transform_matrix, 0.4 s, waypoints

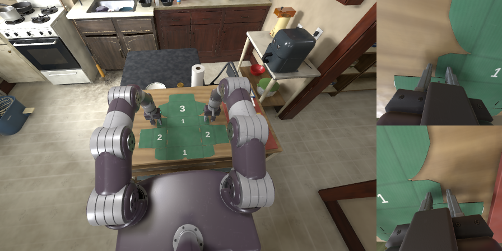R 538 -199 920, 0 9 -100, -4 -100 -9, 36. L 547 144 919, -1 -9 -100, -3 -100 9, 36. Base. Head -6 58. Camera 13 -7 1711, 53 -5 -85, -10 -99 0
right matrix: 0.999 -0.036 -0.003 0.538 -0.035 -0.995 0.093 -0.199 -0.007 -0.093 -0.996 0.920; gripper: 0.036
left matrix: 0.999 -0.033 -0.006 0.547 -0.033 -0.995 -0.092 0.144 -0.003 0.092 -0.996 0.919; gripper: 0.036
base: 0.000 0.000 0.000
head: -0.103 1.011

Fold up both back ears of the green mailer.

right matrix: 0.999 -0.035 -0.002 0.538 -0.035 -0.995 0.094 -0.188 -0.005 -0.094 -0.996 0.912
left matrix: 0.999 -0.033 -0.004 0.547 -0.033 -0.995 -0.093 0.132 -0.001 0.093 -0.996 0.912
